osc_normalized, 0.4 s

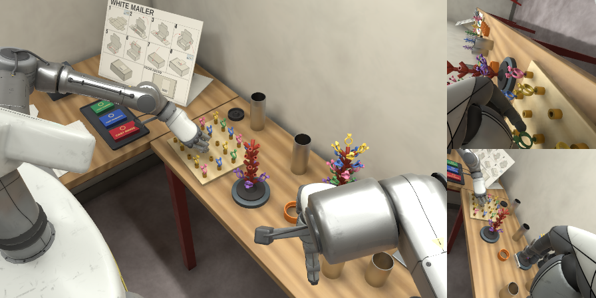R 387 -196 389, 0 0 -100, 71 70 0, 104, tips 9 -10 133, 25 112 135, 7 113 135, -11 113 131. L 588 377 46, 59 0 -81, 8 100 5, 13, tips 15 -30 134, 17 -72 136, 7 -47 80, -11 -43 71. Base. Camera 69 -405 960, 43 56 -71, 77 -64 -3

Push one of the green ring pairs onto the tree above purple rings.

[0.000, 0.000, 0.000, 0.000, 0.000, 0.000, -1.00, 0.000, 0.000, 0.000, 0.000, 0.000, 0.000, 0.000, 0.000, 0.000, 0.000, 0.000, 0.000, 0.001, 0.000, -0.002, 0.000, 0.000, 0.000, 0.90, 0.004, -0.026, 0.000, 0.001, 0.040, 0.001, 0.000, 0.000, 0.000, 0.000, 0.000, 0.000, 0.000, 0.000, 0.000]
